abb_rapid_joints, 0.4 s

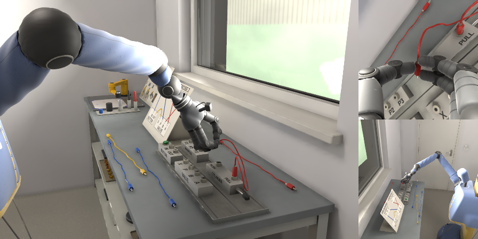R joints 131 35 -123 107 -58 -7 -65, 911 -186 137, 62 1 -78, -55 -70 -45, 4, tips 0 -16 159, 15 9 160, -15 13 161. Torso joints 376. Base. Camera 573 -1284 538, 18 95 -27, 98 -19 -1
MoveAbsJ [130.7,34.7,-123.2,106.8,-58.1,-6.8,-65.0], vmax, fine, tool0;
g_MoveTo 4.3;
Set_thumb [0.0,-15.7,159.3];
Set_index [15.2,8.9,160.4];
Set_middle [-15.2,13.1,160.7];
Set_torso [375.9];
Set_base [0.0,0.0,0.0];

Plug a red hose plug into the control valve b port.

MoveAbsJ [132.7,44.4,-124.1,119.5,-51.3,-24.2,-85.5], vmax, fine, tool0;
g_MoveTo 0.0;
Set_thumb [0.0,-2.2,151.4];
Set_index [15.2,-0.6,154.9];
Set_middle [-15.2,1.5,154.9];
